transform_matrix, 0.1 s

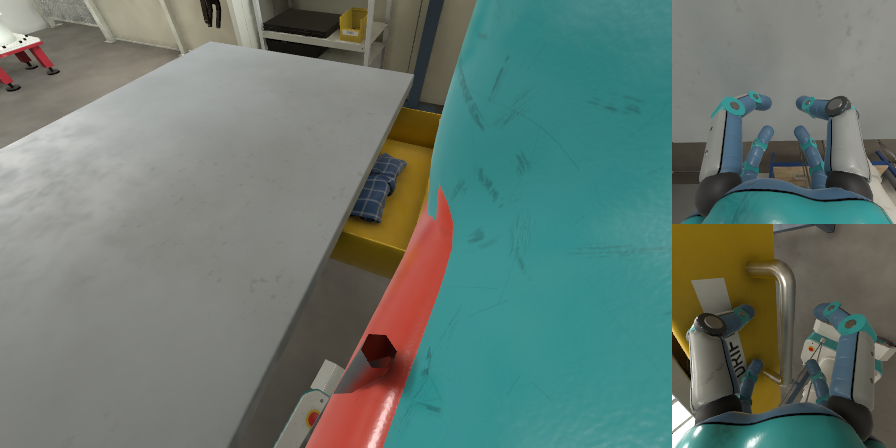R 85 -496 778, 58 5 -81, -65 63 -42, 84, tips 0 -49 123, 49 0 124, 0 49 123, -48 0 123. L 275 273 970, 0 0 -100, 78 -62 0, 40, tips 0 27 123, 27 0 123, 0 -27 123, -26 0 123. Base. Head -60 52. Camera 111 -65 1162, 31 -53 -79, -86 -50 0
right matrix: -0.487 -0.653 0.580 0.085 -0.777 0.627 0.053 -0.496 -0.398 -0.425 -0.813 0.778; gripper: 0.084; thumb: 0.000 -0.049 0.123; index: 0.049 0.000 0.124; middle: 0.000 0.049 0.123; ring: -0.048 0.000 0.123
left matrix: 0.621 0.784 -0.004 0.275 0.784 -0.621 0.002 0.273 -0.001 -0.004 -1.000 0.970; gripper: 0.040; thumb: 0.000 0.027 0.123; index: 0.027 0.000 0.123; middle: 0.000 -0.027 0.123; ring: -0.026 0.000 0.123
base: 0.000 0.000 0.000
head: -1.045 0.909

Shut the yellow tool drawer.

right matrix: -0.491 -0.649 0.582 0.140 -0.775 0.630 0.049 -0.491 -0.399 -0.427 -0.812 0.778; gripper: 0.085; middle: 0.000 0.049 0.124; ring: -0.053 0.000 0.123
left matrix: 0.621 0.784 -0.007 0.277 0.784 -0.621 0.002 0.273 -0.003 -0.006 -1.000 0.969; thumb: 0.000 0.026 0.123; index: 0.028 0.000 0.123
